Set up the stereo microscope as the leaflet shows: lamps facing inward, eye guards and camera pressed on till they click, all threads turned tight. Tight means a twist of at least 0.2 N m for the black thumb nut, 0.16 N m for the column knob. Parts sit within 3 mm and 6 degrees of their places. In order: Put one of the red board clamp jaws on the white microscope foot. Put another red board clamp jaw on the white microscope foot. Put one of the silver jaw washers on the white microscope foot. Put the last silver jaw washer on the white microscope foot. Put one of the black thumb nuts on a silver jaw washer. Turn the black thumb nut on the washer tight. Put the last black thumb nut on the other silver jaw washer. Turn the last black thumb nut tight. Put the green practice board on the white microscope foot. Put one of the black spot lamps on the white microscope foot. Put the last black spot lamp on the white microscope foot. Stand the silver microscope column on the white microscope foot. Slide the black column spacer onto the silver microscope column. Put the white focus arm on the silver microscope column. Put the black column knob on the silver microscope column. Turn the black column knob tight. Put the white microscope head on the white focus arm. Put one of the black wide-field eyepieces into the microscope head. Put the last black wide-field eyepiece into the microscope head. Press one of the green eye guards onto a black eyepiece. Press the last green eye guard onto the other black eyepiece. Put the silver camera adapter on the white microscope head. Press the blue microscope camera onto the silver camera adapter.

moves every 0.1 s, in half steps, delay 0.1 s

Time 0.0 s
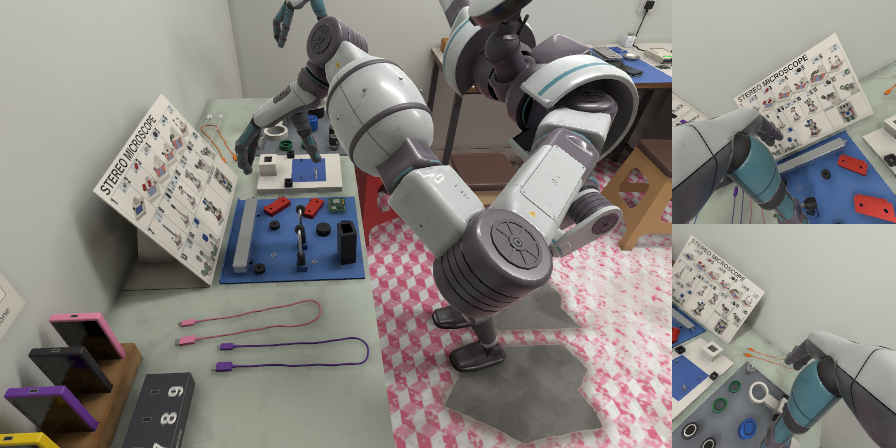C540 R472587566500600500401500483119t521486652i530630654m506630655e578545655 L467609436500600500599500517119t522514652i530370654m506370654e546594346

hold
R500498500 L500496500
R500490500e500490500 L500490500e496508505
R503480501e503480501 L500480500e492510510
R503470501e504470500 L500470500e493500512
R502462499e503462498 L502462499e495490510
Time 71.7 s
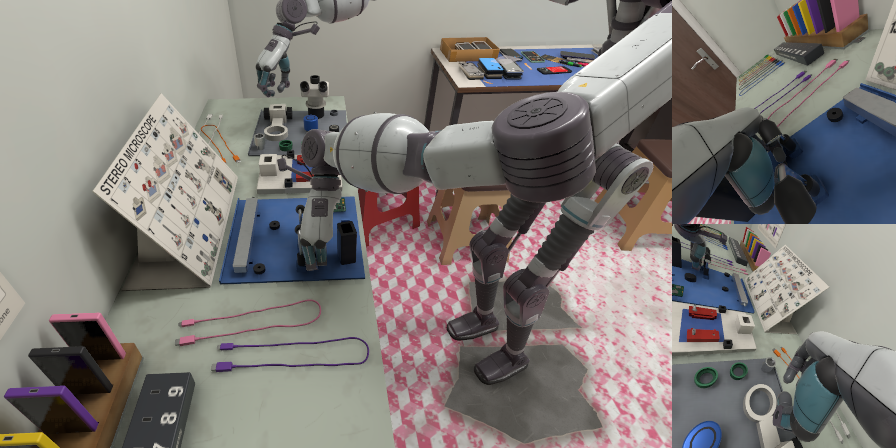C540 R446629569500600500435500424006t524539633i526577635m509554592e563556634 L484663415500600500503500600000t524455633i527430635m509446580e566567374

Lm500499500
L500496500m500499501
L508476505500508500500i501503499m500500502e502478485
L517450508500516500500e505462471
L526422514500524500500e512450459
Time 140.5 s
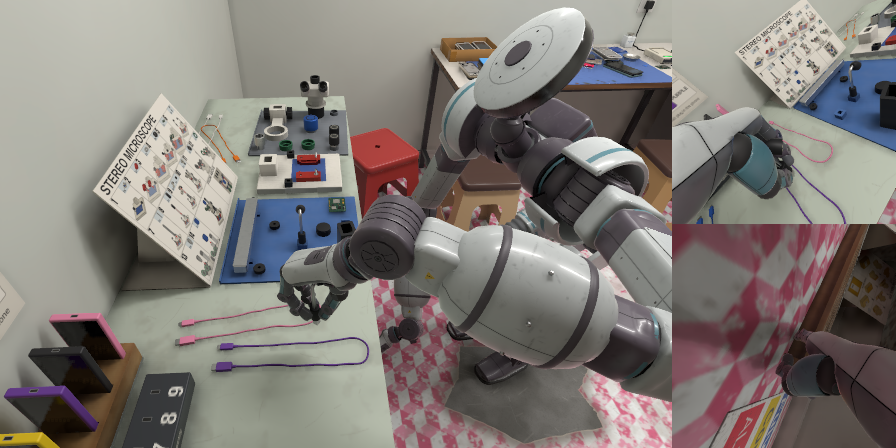C540 R512855485430543557449525418000t545596618i538678619m508550580e573743557 L487638362500600500594500466005t521456652i533432654m508429654e615606311

R485502498
R487504499
R492506498
R496506498
R494504499i499499501
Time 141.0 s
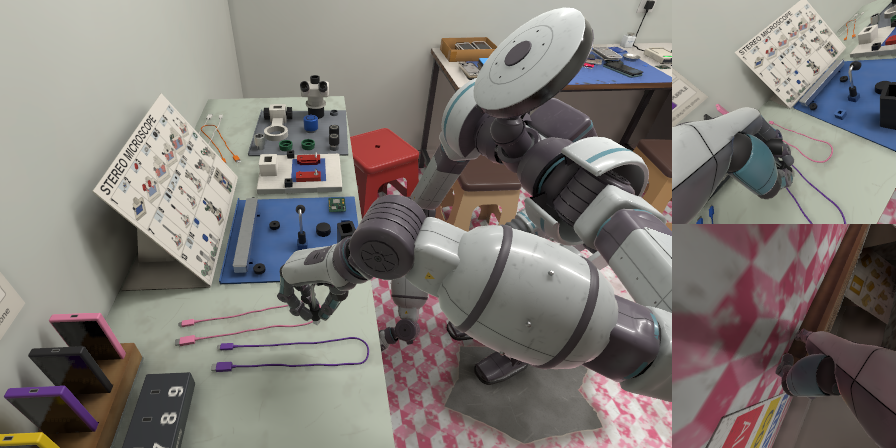C540 R509856485430543556449525418000t545596618i538678619m508550580e572743556 L487638362500600500594500466005t521456652i533432654m508429654e615606311

R493504500i499499502
R491504501i500499502
R489502502i501499501
R491502501i502501498
Ri503504494
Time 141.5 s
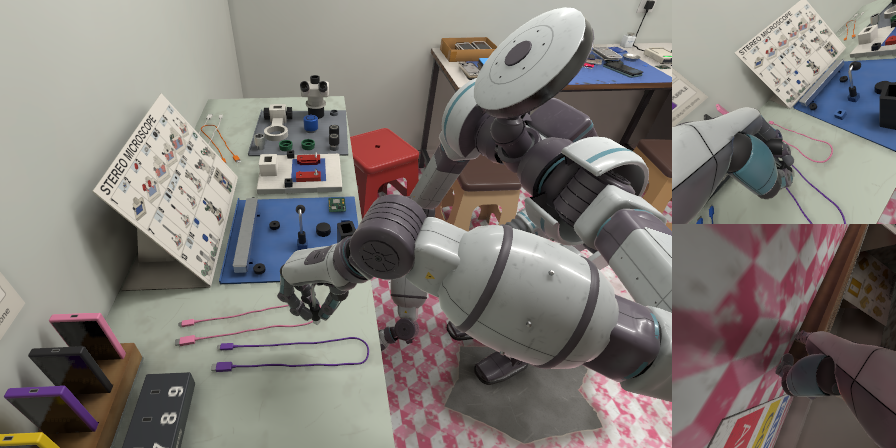C540 R509856485429544554451524416000t545596618i537677620m508550580e572743557 L487638362500600500594500466005t521456652i533432654m508429654e615606311

hold
hold
R497502499i502501498
R500502500i501499501
R503504501i500497503
R506504501i499496506
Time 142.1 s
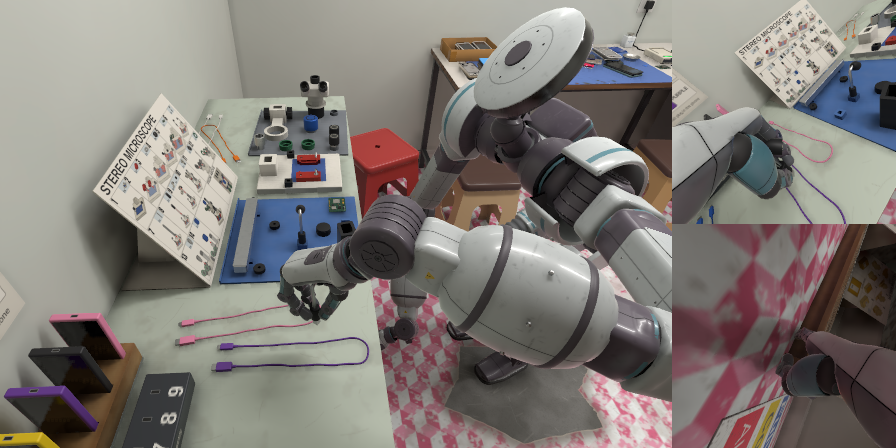C540 R509856485429544555450524417000t545596618i538679617m508550580e572743556 L487638362500600500594500466005t521456652i533432654m508429654e615606311

R506504501i499496506
R507502503i501495506
R507502503i503495505
R509502504i505497503
R511502502i507501499
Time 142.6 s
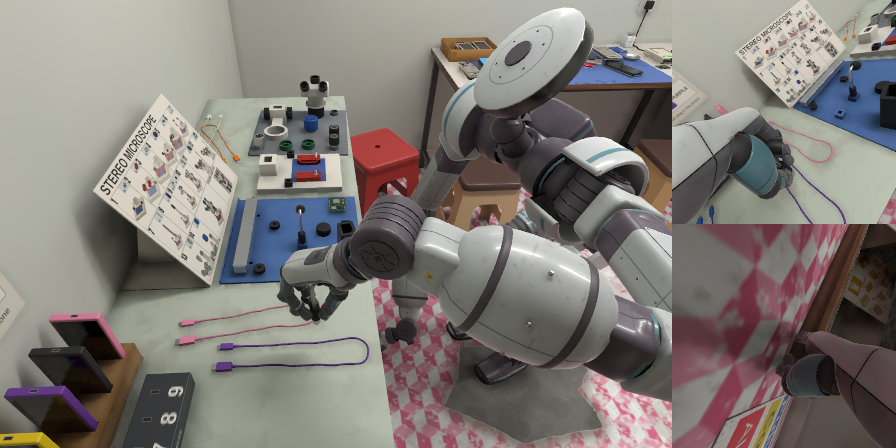C540 R510856485429543556449523417000t545596618i535674623m508550580e573743556 L487638362500600500594500466005t521456652i533432654m508429654e615606311

R513504501i509504495
R515504502i509506492
R517504501i509506491
R518504503
R520502501i506501497
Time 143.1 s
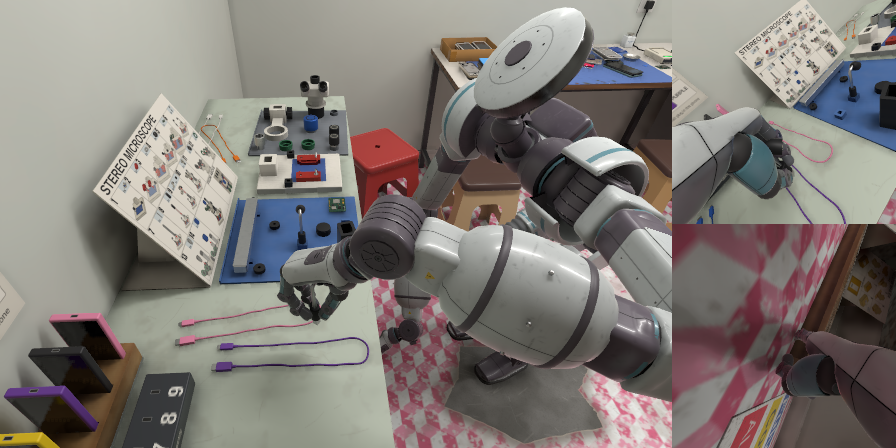C540 R513856485430543557448523418000t545596618i539680617m508550580e574744556 L487638362500600500594500466005t521456652i533432654m508429654e615606311

R522502500i503497503
R519504500i501493509
R513504501i499495508
Ri499496506
Ri499494508
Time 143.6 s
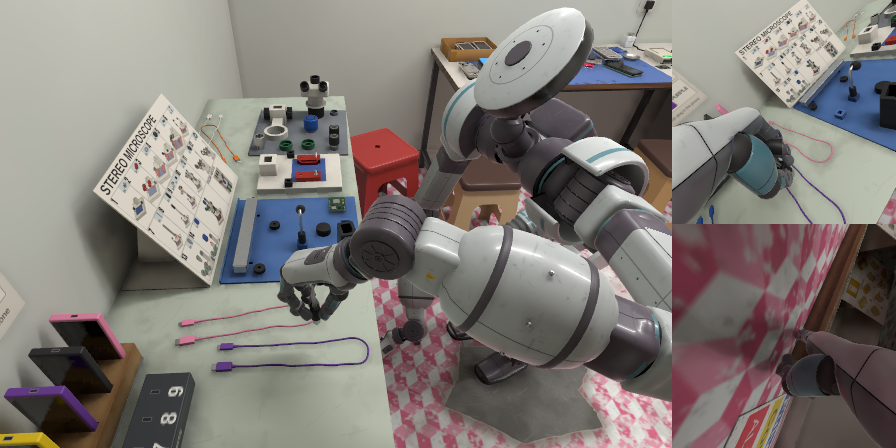C540 R517856485430543556448523418000t545596618i538678618m508550580e577744556 L487638361500600500594500466005t521456652i533432654m508429654e615606311

Ri499496505
R501500502i502500500
R498492501i504504494
R497484499i506504494e491496508
R497480495i504505494
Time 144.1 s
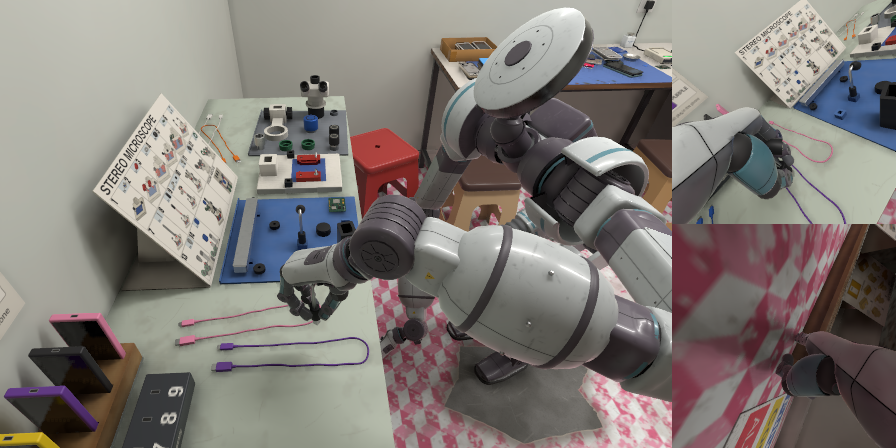C540 R517856485430543557448524418000t545596618i537676621m508550580e576744557 L487638362500600500594500466005t521456652i533432654m508429654e615606311

R495480492i500505494
R495486496i498504495
R497494499i497500500
hold
Ri499499502
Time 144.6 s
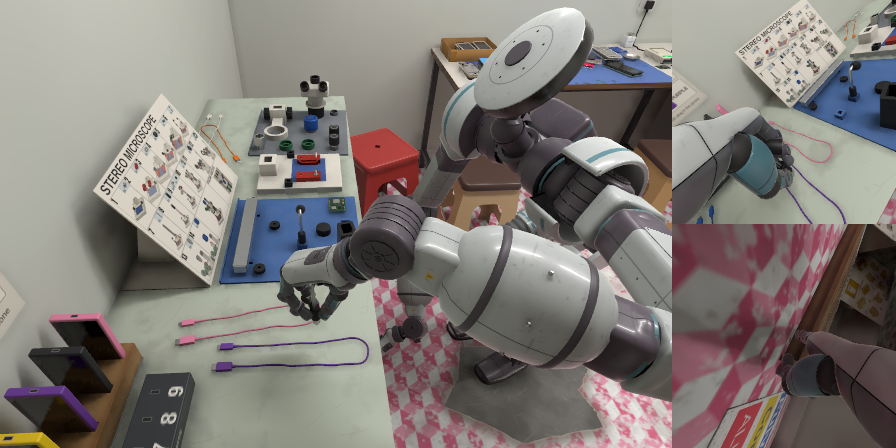C540 R516852484430543557449525418000t545596618i538680616m508550580e575743559 L487638362500600500594500466005t521456652i533432654m508429654e615606311

Ri500498502
R495506503
R489510505i500502497
R484510505
R484508505
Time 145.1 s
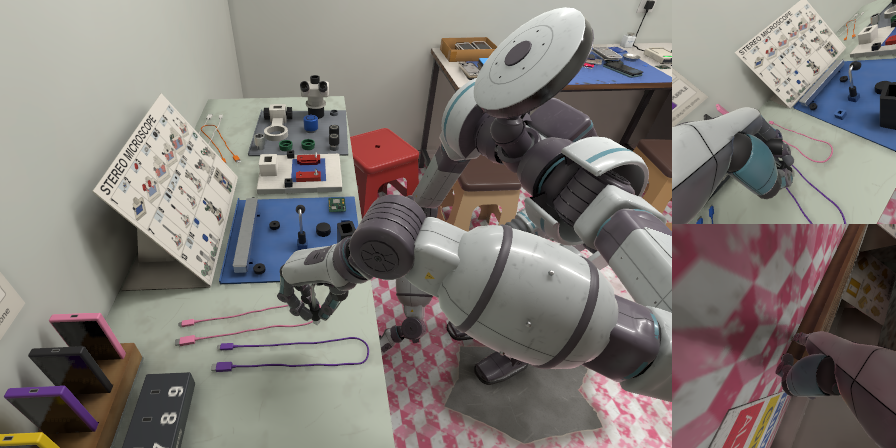C540 R514853485430543557448525418000t545596618i537677621m508550580e575743558 L487638362500600500594500466005t521456652i533432654m508429654e615606311

R486506504i501504495
R488504503
R489504502i500502497
R489502502i500499500
R493500500i500498502
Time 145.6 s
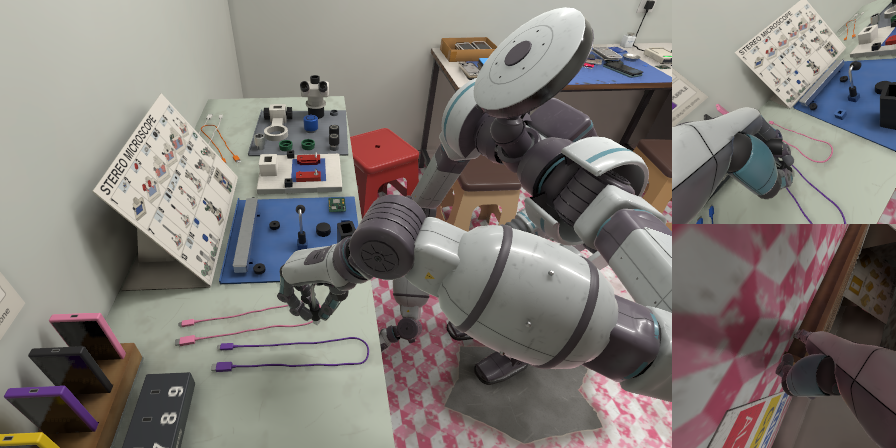C540 R511855486430543557448525418000t545596618i538680616m508550580e573743558 L487638362500600500594500466005t521456652i533432654m508429654e615606311

Ri500497503
hold
hold
R496502500
R493502500
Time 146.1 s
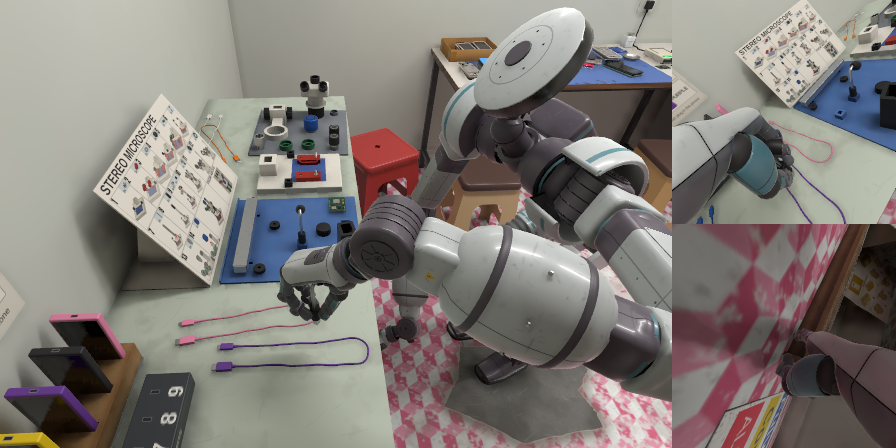C540 R510855486430543557448525418000t545596618i538677619m508550580e573743558 L487638362500600500594500466005t521456652i533432654m508429654e615606311

R492502498
R494504499
R496506500i499500501
R497506499i498498503
R497504499i498498504
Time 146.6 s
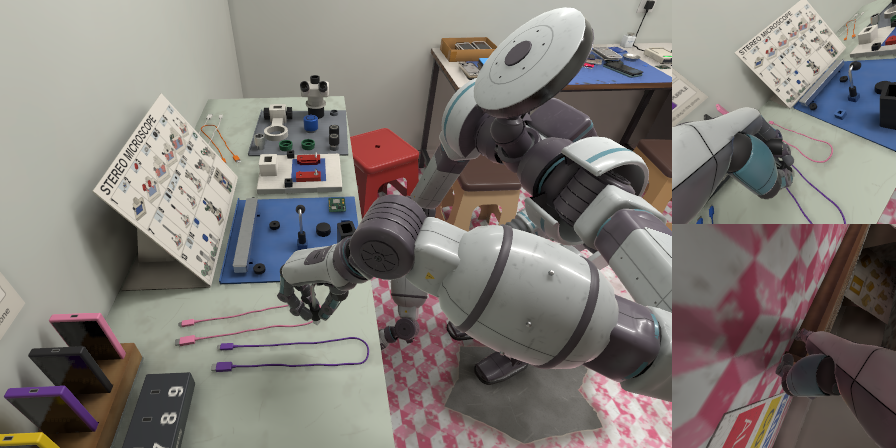C540 R509856486429543556449524417000t545596618i537677619m508550580e572743557 L487638362500600500594500466005t521456652i533432654m508429654e615606311

R501504502i500498503
R524502504i501499501
R550500504i503501498e519504504
R565498501506502494500i505504494
R568494502509500487500i507505494
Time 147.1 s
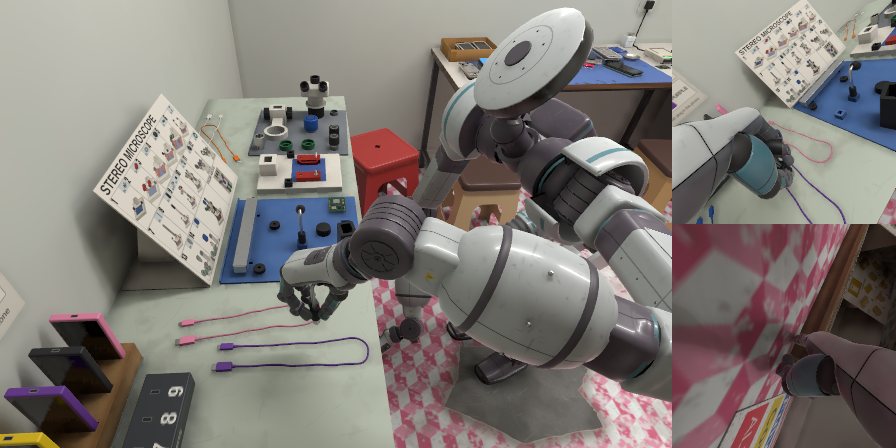C540 R516856486430544556449524418000t545596618i536674623m508550580e574743558 L487638362500600500594500466005t521456652i533432654m508429654e615606311

R568492502509500485500i508504494
R562492503507500486500i508504494
R542496502505500490500i508504494
Ri507504494
Ri505504494
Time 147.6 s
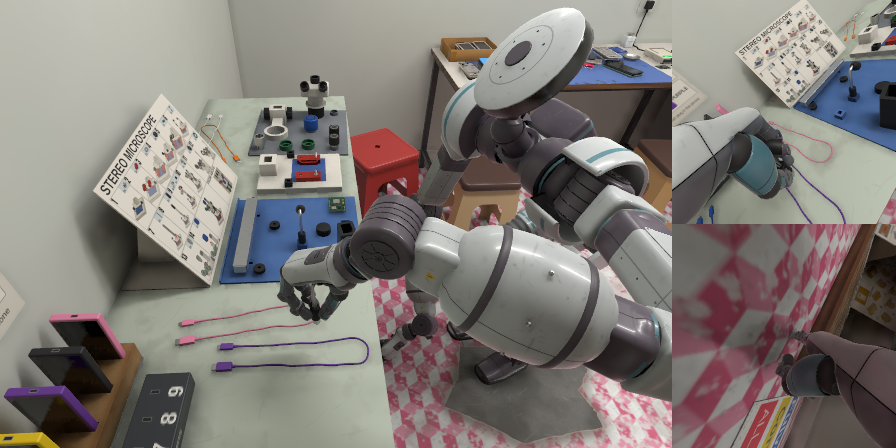C540 R529854487435548558451532419000t545596618i539680617m508550580e580743563 L487638362500600500594500466005t521456652i533432654m508429654e615606311

Ri503504494
R503500498i502504493
R501492497i501504494
R494486499503500501500i499504494
R482490502502500503500i497502497e484496501
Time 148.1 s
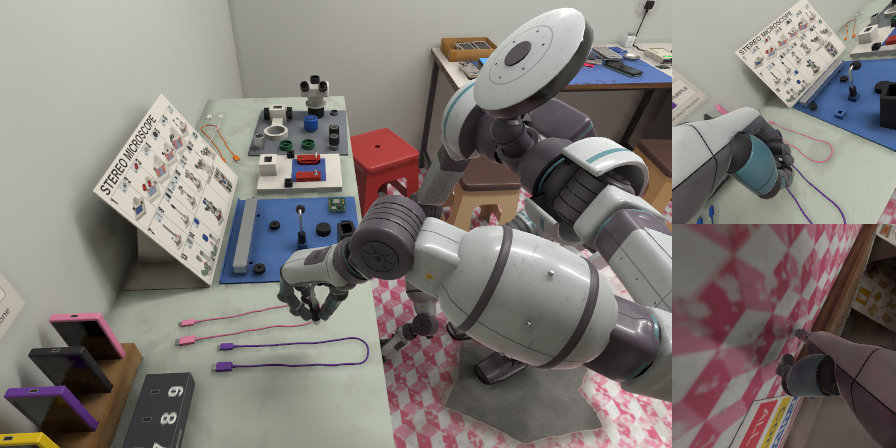C540 R529853487435548559452533419001t545596618i541684611m508550580e580743563 L487638361500600500594500466005t521456652i533432654m508429654e615606311

R471500502499500506500i498497505
R463506502497500507500i499495507
R465508501497500507500
R465506501497500507500
R468506502497500507500i500503497
